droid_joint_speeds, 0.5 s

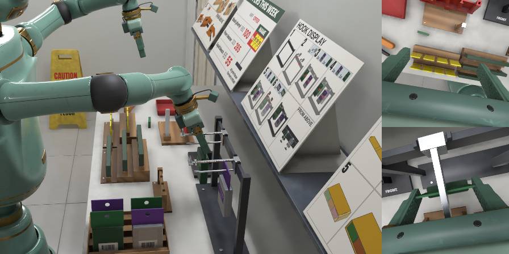R joints 107 17 -110 77 -119 76 -138, 628 -87 222, 42 0 -91, 1 -100 0, 83. L joints 121 72 -94 104 134 -117 71, 467 402 363, 26 0 -97, 0 -100 0, 110. Torso joints 360. Base. Camera 398 -1288 856, 14 89 -43, 99 -14 4

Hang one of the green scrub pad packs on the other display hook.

[-0.06, -0.13, 0.02, -0.37, 0.10, -0.03, -0.24, 0.28, 0.00, 0.00, 0.00, 0.00, 0.00, 0.00, 0.00, 0.00, 0.000, 0.000, 0.000, 0.000]
